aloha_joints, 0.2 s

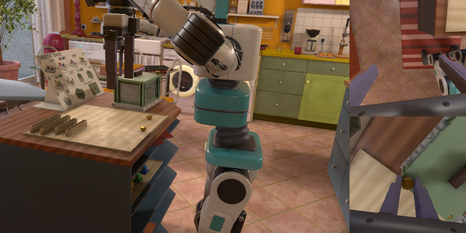R joints 92 43 -80 67 -93 100 91, 568 -339 1034, 0 0 -100, -92 -39 0, 24. L joints 154 77 -119 117 -62 113 -138, 310 370 1170, 0 0 -100, 0 -100 0, 128. Torso joints 403. Base. Camera 38 1182 1356, 14 -94 -32, -98 -16 5
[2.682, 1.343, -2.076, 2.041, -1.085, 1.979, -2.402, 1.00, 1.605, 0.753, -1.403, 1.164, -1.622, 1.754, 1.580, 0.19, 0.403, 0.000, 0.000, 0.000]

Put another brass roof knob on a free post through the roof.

[2.681, 1.340, -2.077, 2.039, -1.084, 1.978, -2.403, 1.00, 1.593, 0.753, -1.393, 1.168, -1.632, 1.753, 2.052, 0.12, 0.403, 0.000, 0.000, 0.000]
